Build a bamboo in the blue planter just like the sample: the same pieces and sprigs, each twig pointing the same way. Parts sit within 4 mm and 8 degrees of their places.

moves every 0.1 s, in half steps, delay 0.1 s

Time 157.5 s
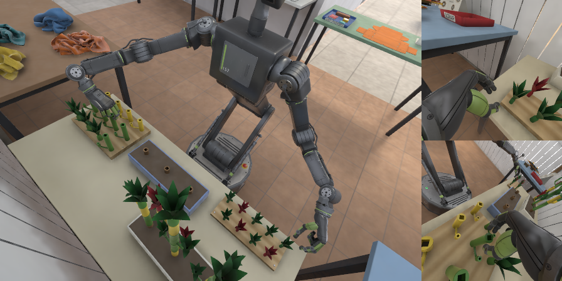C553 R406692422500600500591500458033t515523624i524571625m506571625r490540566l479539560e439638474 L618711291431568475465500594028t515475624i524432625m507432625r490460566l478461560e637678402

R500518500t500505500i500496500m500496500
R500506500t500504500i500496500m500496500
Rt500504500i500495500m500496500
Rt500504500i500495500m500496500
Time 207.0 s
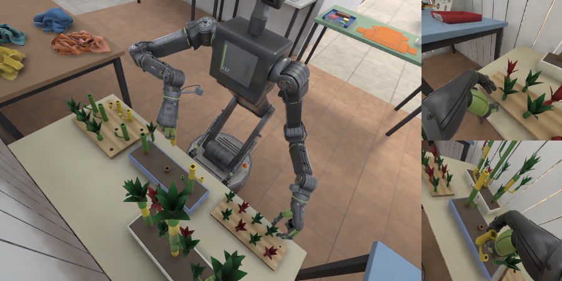C553 R484670381501600496480497402017t515531624i524565625m506561625r490542556l478542551e440637468 L598712303440577478466500594028t515475625i524432625m506432625r490459566l479461560e630683411

R497520450500566500500
R490522454498564501500
R484522456500562503500
R478524458501552502500
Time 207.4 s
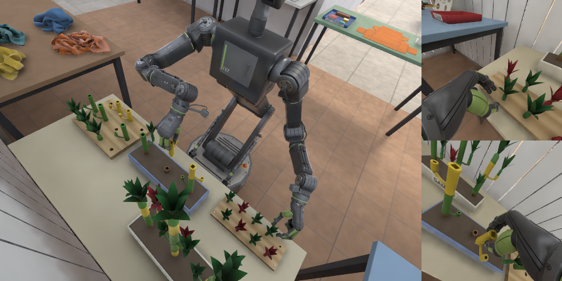C553 R482674370499600495436496423017t515531624i524565625m506561625r490542556l478542551e449643451 L598712303440577478466500594028t515475625i524432625m506432625r490459566l479461560e630683411

R474524459500538500500e531500459
R474520467500522500500t500509498m500497499
R479514478t500510498m500496499
R489508491t500509498
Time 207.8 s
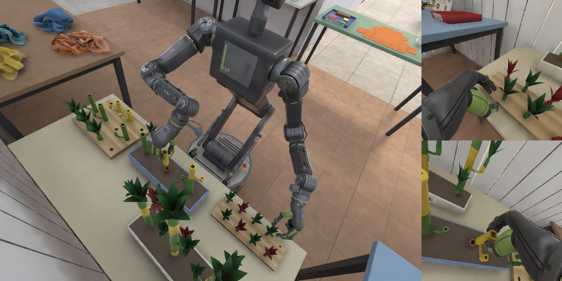C553 R477678362498600496419496441017t515531624i524564625m506561625r490542556l478542551e456644441 L598712303440577478466500594028t515475625i524432625m506432625r490459566l479461560e630683411

R496504498498500501500t500507498i499496499m501497499
hold
hold
Rl500500501
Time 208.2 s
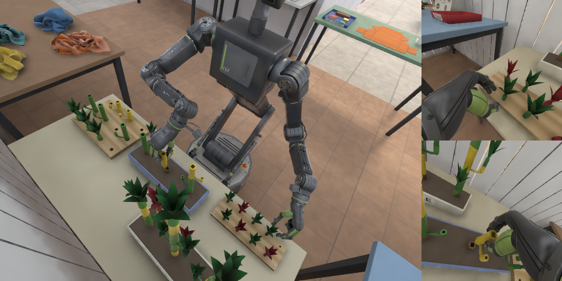C553 R476678361497600496419495441018t515530624i524565625m507562626r490542556l478542551e457644441 L598712303440576478466500594028t515475625i524432625m506432625r490459566l479461560e630683411

hold
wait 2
R510508499503504503500
R518516500505508506500
R516516500
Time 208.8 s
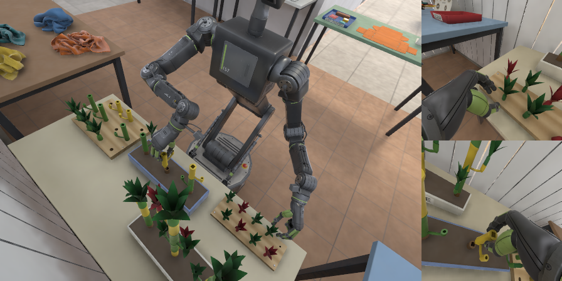C553 R478680361495600497418495443018t515530624i524565625m507562626r490542556l478542551e457644440 L598712303440577478466500594028t515475625i524432625m506432625r490459566l479461560e630683411

R506514500
R501514502
R501514502
R501514502
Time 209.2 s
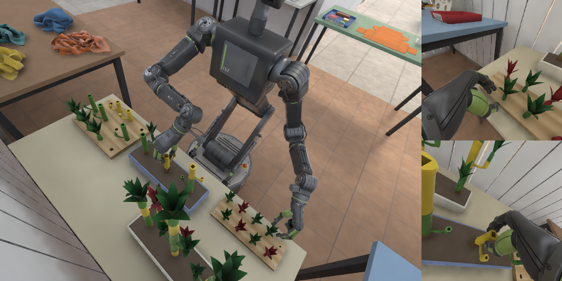C553 R479683361494600498417494444018t515530624i524564625m507562626r490542556l478542551e460646439 L598712303440576478466500594028t515475625i524432625m506432625r490459566l479461560e630683411

R498514501
R498508501
hold
hold
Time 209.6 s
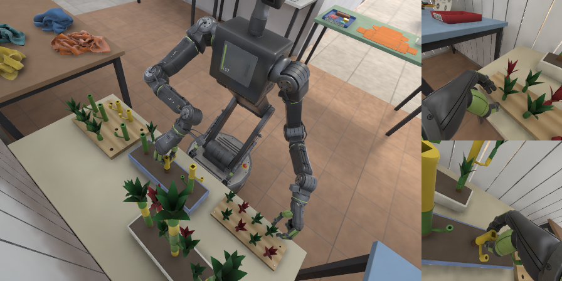C553 R479685361494600498417494444018t515530624i524564625m507562626r490542556l478542551e460647439 L598712303440576478466500594028t515475625i524432625m506432625r490459566l479461560e630683411

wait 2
R498508501
R498514501
R500516503
R501514502t501506499i500497499
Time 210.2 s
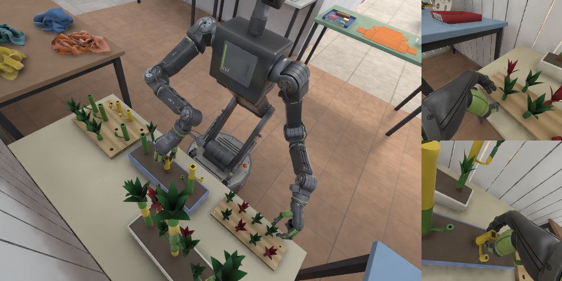C553 R479686361494600498417494444018t515530624i524564625m507562626r490542556l478542551e460647439 L598712303440576478466500594028t515475625i524432625m506432625r490459566l479461560e630683411

R498510501t500502500i500499500m500499500
Rt500499500i500501500m500501500
Rt500497500i500504500m500504500
Rt500495500i500505500m500506500
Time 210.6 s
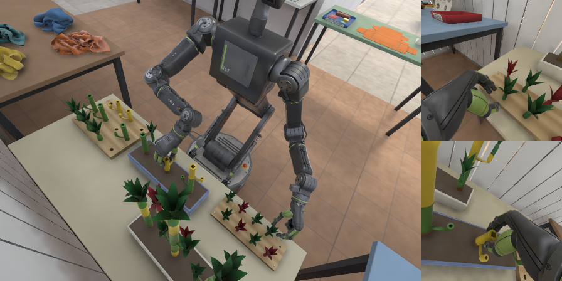C553 R479688361494600498417494444020t515529625i524566625m507562626r490542556l478542551e461648440 L598712303440576478466500594028t515475625i524432625m506432625r490459566l479461560e630683411

Rt500491500i500509500m500512500r500499502l501498502
Rt500493500i500505500m500509500r500498506l500499503
Rt500496500m500505500r500500505l501498506
Rr500499503
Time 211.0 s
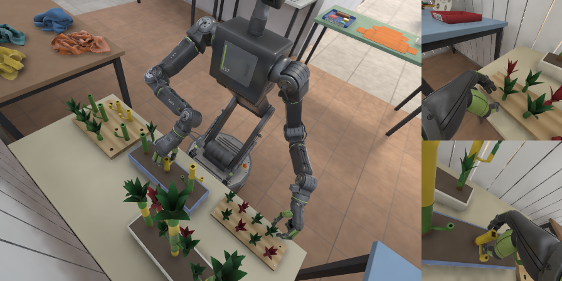C553 R479688361494600498417494444037t515521625i524573625m507573626r490541560l478540554e461648440 L598712303440576478466500594028t515475625i524432625m506432625r490459566l479461560e630683411

Rr500500502l500500503
Rr500500502l500500502
Rr500500502l500500502
R501498502r500500502
R501482502r500500502
R500464500r500500502
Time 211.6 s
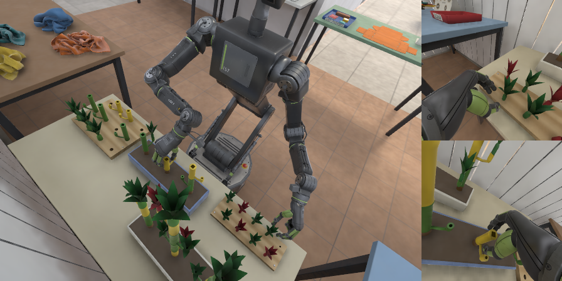C553 R479688361494600498417494444038t515521625i524573625m507573626r490541564l478539559e461648440 L598712303440576478466500594028t515475625i524432625m506432625r490459566l479461560e630683411

R500448500r500499501e493472488
R498434501e490462485
R498412501500496500500e484448484
R494396505502490499500e478438490
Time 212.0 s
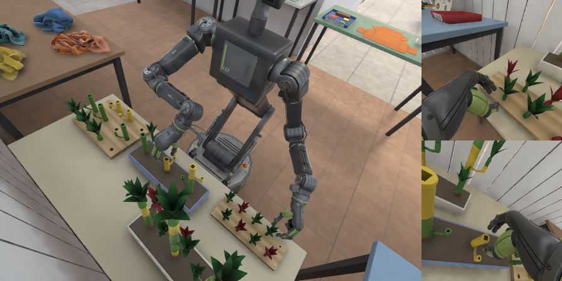C553 R479676361494600498417494444038t515521625i524573625m507573626r490540566l478539559e459643437 L598712303440576478466500594028t515475625i524432625m506432625r490459566l479461560e630683411

R474398522502480499500e462444517
R453416540502470499500e441460555
R430458559500464497500e430484593
R413496573499460498500e430502625
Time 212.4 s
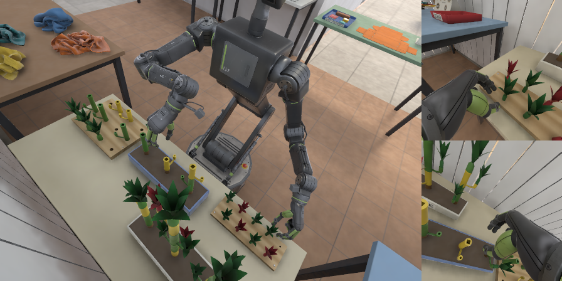C553 R474655365495600498426495433038t515521625i524573625m507573626r490540566l478539559e451631441 L598712303439576478466500594028t515475625i524432625m506432625r490459566l479461560e630683411

R407520579502460499500e440508640
R408524577502460499500
R410526576500460497500
R408526577500462500500
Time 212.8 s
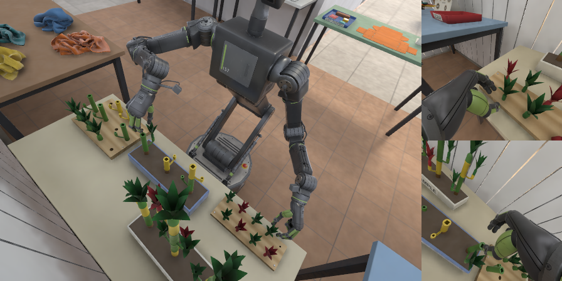C553 R455657381497600498450496413038t515521625i524573625m507573626r490540566l478539559e438632470 L597712303439576478466500594028t515475625i524432625m506432625r490459566l479461560e630683411

R405526577500462500500
R407526576502460499500
R407526576502460499500
R407526576500460500500
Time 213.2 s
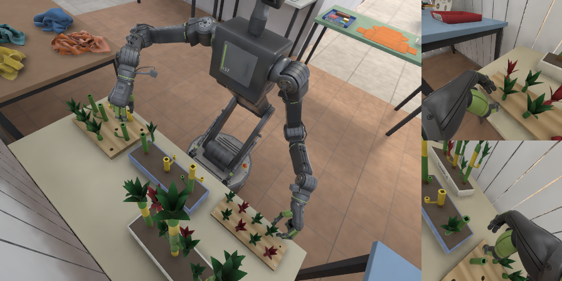C553 R435662398499600498478498402038t515521625i524573625m507573626r490540566l478539559e436630497 L598712303439576478466500594028t515475625i524432625m506432625r490459566l479461560e630683411

R407526576501460502500
R408526577503460500500
R410528576503460500500
R411528575501460502500
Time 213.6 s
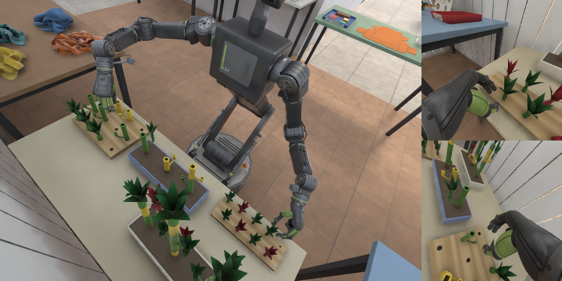C553 R414668415500600499508499400038t515521625i524573625m507573626r490540566l478539559e438628508 L598712303440576478466500594028t515475625i524432625m506432625r490459566l479461560e630683411

R413530573501460502500e494502474
R415532569501464502500e490502457
R437546553501474502500e492508457
R462558532503484500500
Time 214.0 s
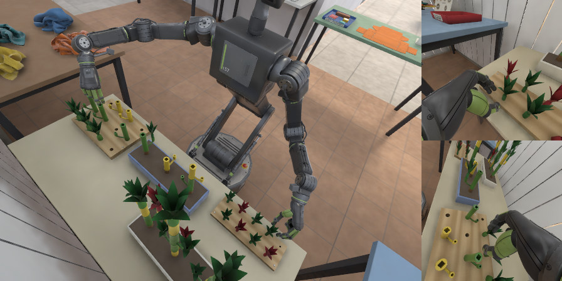C553 R395674431500600499536499407038t515521625i524573625m507573626r490540566l478539559e437629503 L597712303440576478466500594028t515475625i524432625m506432625r490459566l479461560e630683411

R482550515
R494536505
R498520501
hold
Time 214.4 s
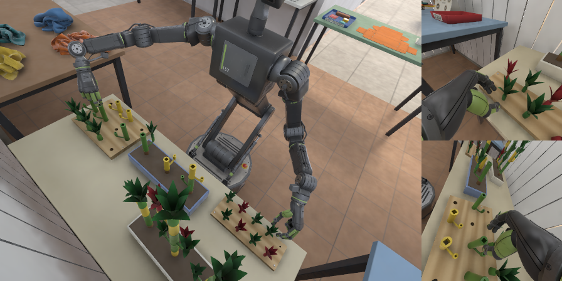C553 R389684436501600500542499409038t515521625i524573625m507573626r490540566l478539559e436632497 L597712303440577478466500594028t515475625i524432625m506432625r490459566l479461560e630683412

hold
hold
hold
R500516500
R499532498
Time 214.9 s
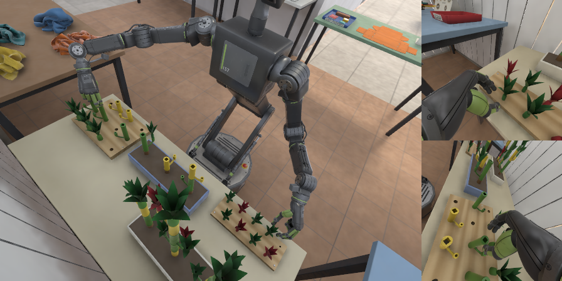C553 R389685436500600500542500409038t515521625i524573625m507573626r490540566l478539559e437632497 L597712303440577478466500594028t515475625i524432625m506432625r490459566l479461560e630683412

R499540498
R498538501t500506499i500496500m500494499
R500534500
R500526500t500505500i500496500m500494500
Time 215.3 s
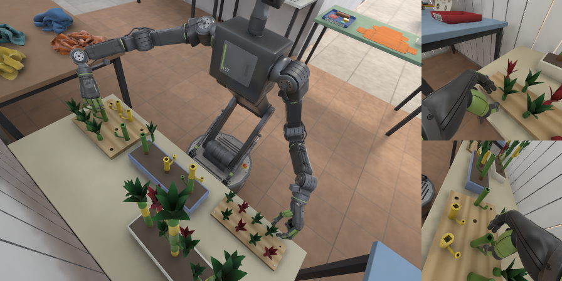C553 R389692436501600500542500409036t515522625i524572625m507572626r490540566l478539559e437635495 L597712303440577478466500594028t515475625i524432625m506432625r490459566l479461560e630683412

R500514500t500503500i500496500m500495500
Rt500502500i500496500m500495500
Rt500504500i500496500m500495500
Ri500496500m500495500
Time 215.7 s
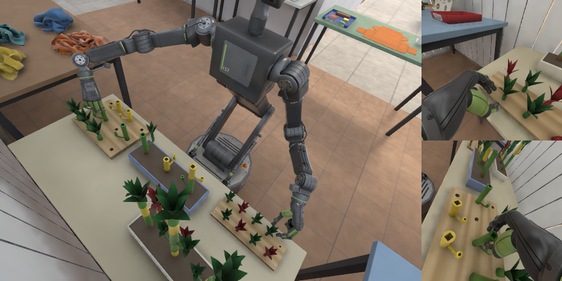C553 R389695436500600500542500409024t515527624i524567625m507565625r490540566l478539559e437636493 L597712303440577478466500594028t515475625i524432625m506432625r490459566l479461560e630683412

Rt500501500i500496500m500495500
Rt500498500i500495500m500500499
Ri500495500
Rt500503500i499500500m500498500
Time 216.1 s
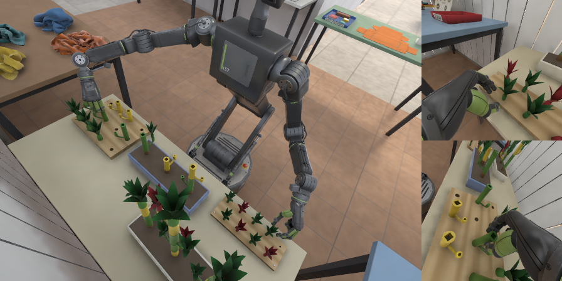C553 R389695436500600500542500409020t515527625i524563625m507561626r490540566l478539559e437636493 L597712303440577478466500594028t515475625i524432625m506432625r490459566l479461560e630683412

Rt501509498i499499499m499495499r500500499
R500500500t501512498i499498499m499494499r500500497l501500497
R500486500t501509498m500496498
R502470499t500509498i500496499m500495498r500500497
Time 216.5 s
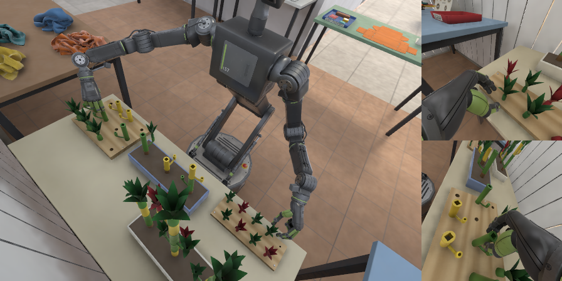C553 R389695436500600500542500409019t515528624i523562625m506560625r490540565l479539559e437636493 L597712303440577478466500594028t515475625i524432625m506432625r490459566l479461560e630683412

R502464499t500508498r500500497l500500498
R500470500l500500498
R500484500r500500497l500501498
hold
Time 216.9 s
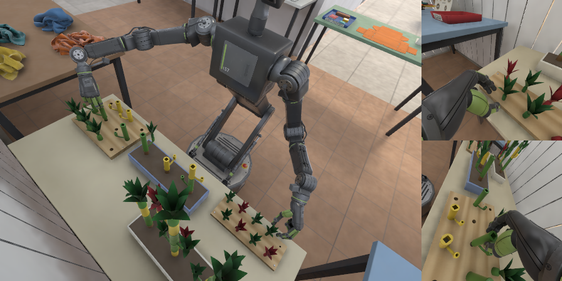C553 R389689436500600500542500409018t515528624i524562625m506560625r490540561l479539556e437634495 L597712303440577478466500594028t515475625i524432625m506432625r490459566l479461560e630683412

Rr500501497l500501498
hold
hold
R500482500r500501499l500501498
R503458497
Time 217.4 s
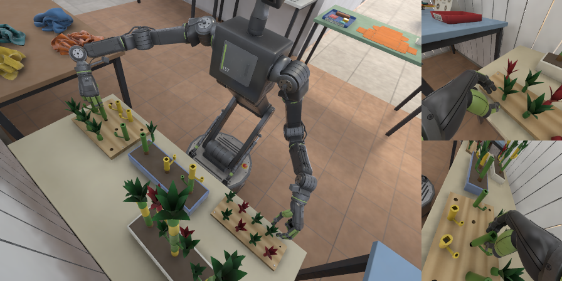C553 R389688436500600500542500409018t515528624i524562625m506560625r490541558l478541553e437634495 L597712303440577478466500594028t515475625i524432625m506432625r490459566l479461560e630683412

R511430491498502501500
R524412482500504500500r499501499e496466529
R543412464500510500500
R561424448500516500500
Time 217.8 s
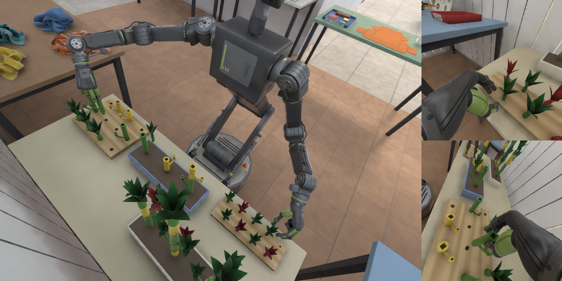C553 R390677434500600500541500409018t515528624i524562625m506560625r490541557l478542551e436628500 L597712303440577478466500594028t515475625i524432625m506432625r490459566l479461560e630683412

R573438438499518498500
R578448431499520498500
R581454429499520498500t499509498r500501500
R581456429499518498500
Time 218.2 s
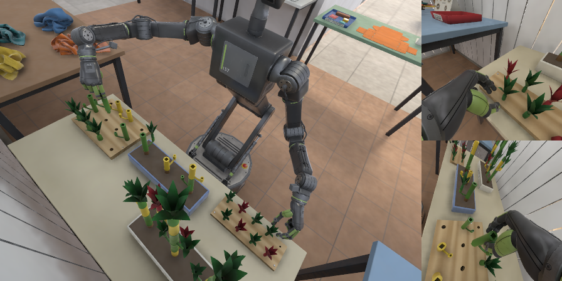C553 R406659420499600500528500404018t515528624i524562625m506560625r490542556l478542551e436625504 L597712303440577478466500594028t515475625i524432625m506432625r490459566l479461560e630683411

R583458430499518498500t500510498i499495499e492486472
R584456429497520500500t500509498i499496499r500501499
R581456429497520500500t500508498
R581456429499520498500t500509498
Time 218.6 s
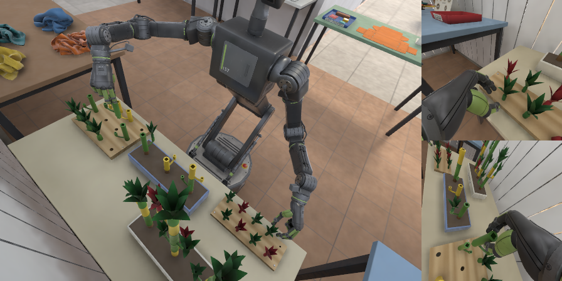C553 R422651407499600500516500401018t515528625i524562626m506560625r490543556l478542551e435623498 L597712303440577478466500594028t515475625i524432625m506432625r490459566l479461560e630683411

R583456430500520500500t501511497i499495498m500494497
R583456430500518500500t501510498i499496499m500495498
R583456430499518498500t501511497i499496498
R583458430499520498500m500494498
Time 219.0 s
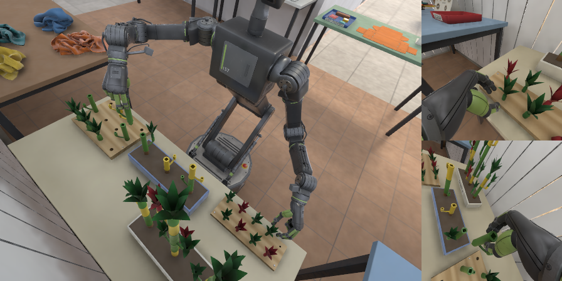C553 R440641391499600499501499400018t515528625i524562625m506560625r490543556l478542551e434620483 L597712303440577478466500594028t515475625i524432625m506432625r490459566l479461560e630683411

R583458430500520500500t500508498i500496499m500495498
R581462429500518500500
R583478428498518501500e532468405 Le500500500
R584502429498520501500e537476411
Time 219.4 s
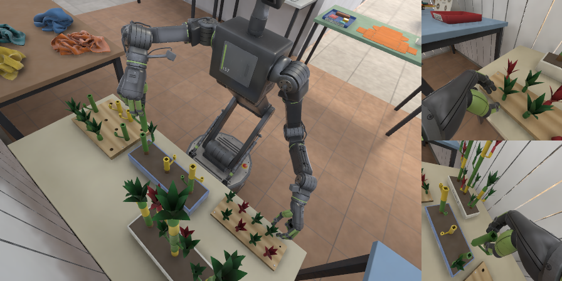C553 R460630373499600499485499401018t515528624i524562625m507560625r490543556l478542551e437615461 L597712303440577478466500594028t515475625i524432625m506432625r490459566l479461560e630683411

R570540444500518500500
R549574459500514500500
R526584478497510500500i499497499
R510574494m499495498
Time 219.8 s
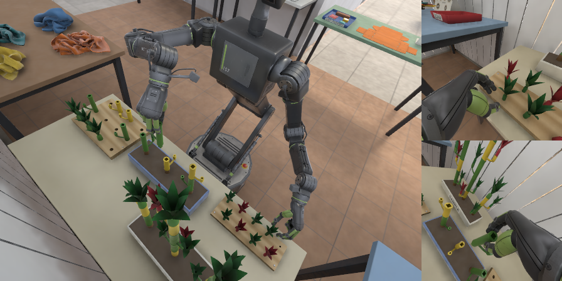C553 R474635361498600499473499404018t515528624i524562625m507560625r490543556l478542551e445615446 L598712303440577478466500594028t515475625i524432625m506432625r490459566l479461560e629683411

R503554500500502500500
R501536502
R501518502
hold
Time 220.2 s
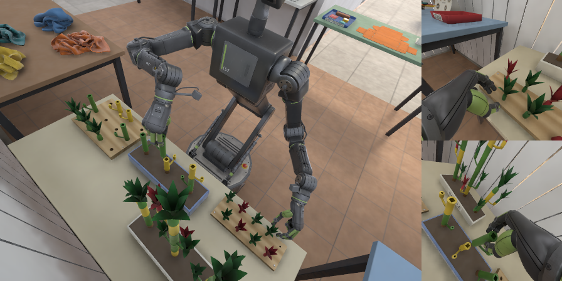C553 R477650359498600499469498405018t515528624i524562625m506560625r490543556l478542551e446622446 L598712303440577478466500594028t515475625i524432625m506432625r490459566l479461560e629683412

hold
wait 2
R507508505502502499500
R514516507
R511518507502502499500
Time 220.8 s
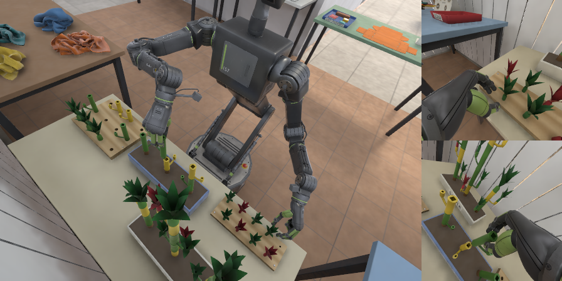C553 R477651359498600499469498405018t515528624i524562625m506560625r490543556l478542551e446622446 L598712303440576478466500594028t515475625i524432625m506432625r490459566l479461560e630683412

R504516505
R501514502
R501514502
R500514503
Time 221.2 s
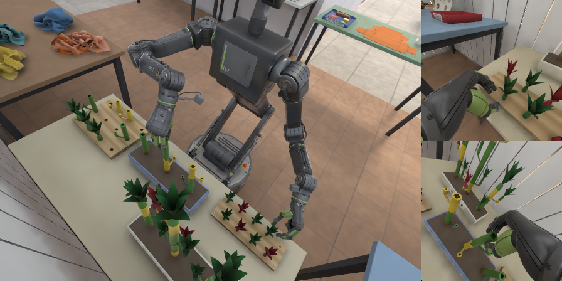C553 R479655360499600500468499405018t515528624i524562625m506560625r490543556l478542551e446624446 L598712303440577478466500594028t515475625i524432625m506432625r490459566l479461560e630683411

R498512501
R498506501
hold
hold
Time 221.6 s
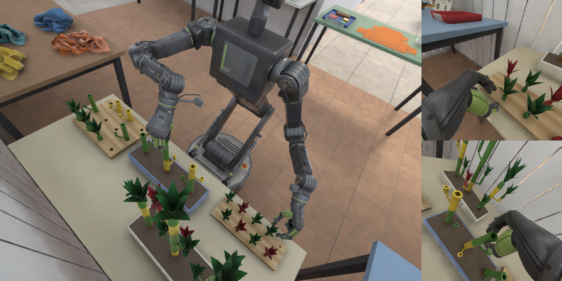C553 R479657360499600500468499405018t515528624i524562625m506560625r490543556l478542551e446626446 L598712303440576478466500594028t515475625i524432625m506432625r490459566l479461560e630683411

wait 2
R501508502
R501516502
R500518503
R498514501t500506498i499497499m500496498
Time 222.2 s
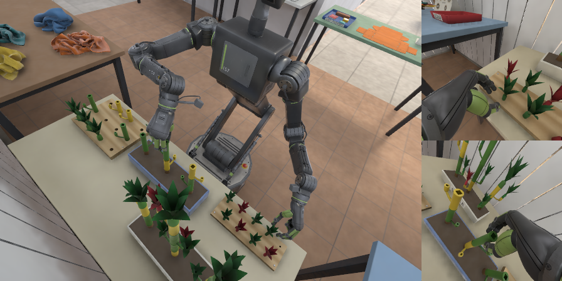C553 R479659360499600500468499405018t515528624i524562625m506560625r490543556l478542551e446626446 L598712303440576478466500594028t515475625i524432625m506432625r490459566l479461560e630683411

Rt500502500i500499500m500499500
Rt500499500i500501500m500501500
Rt500497500i500504500m500504500
Rt500495500i500506500m500505500
